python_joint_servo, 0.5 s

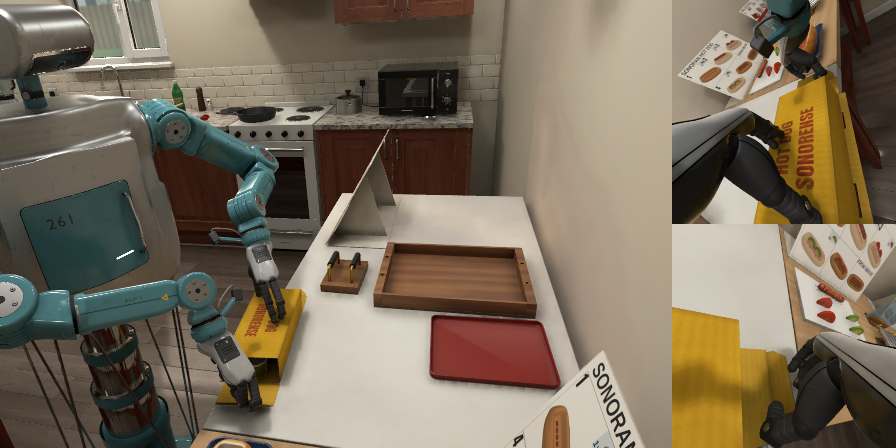R joints 56 -5 -86 67 24 -78 83, 457 75 21, -14 0 -99, 99 -8 -14, 29, tips 16 17 107, 16 78 107, 6 43 74. L joints -11 57 -19 136 24 -60 33, 325 254 78, 1 1 -100, -95 32 0, 96, tips 16 12 123, 21 -105 125, 3 -96 126. Torso joints 417. Base. Camera 1086 -250 670, -66 63 -41, 71 70 -7
right.servo_j([0.986, -0.084, -1.495, 1.178, 0.426, -1.367, 1.443])
right.gripper.move(0.029)
right.move_thumb(0.016, 0.017, 0.107)
right.move_index(0.016, 0.078, 0.107)
right.move_middle(0.006, 0.043, 0.074)
left.servo_j([-0.197, 1.001, -0.327, 2.374, 0.419, -1.040, 0.577])
left.gripper.move(0.096)
left.move_thumb(0.016, 0.012, 0.123)
left.move_index(0.021, -0.105, 0.125)
left.move_middle(0.003, -0.096, 0.126)
torso.move(0.417)
base.move(0.000, 0.000, 0.000)

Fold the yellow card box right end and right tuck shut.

right.servo_j([1.093, -0.118, -1.508, 0.994, 0.828, -1.254, 1.013])
right.gripper.move(0.026)
right.move_thumb(0.016, 0.016, 0.106)
right.move_index(0.017, 0.073, 0.106)
right.move_middle(0.007, 0.043, 0.074)
left.servo_j([-0.162, 0.989, -0.363, 2.339, 0.458, -1.072, 0.557])
left.move_index(0.021, -0.106, 0.124)
left.move_middle(0.006, -0.105, 0.127)
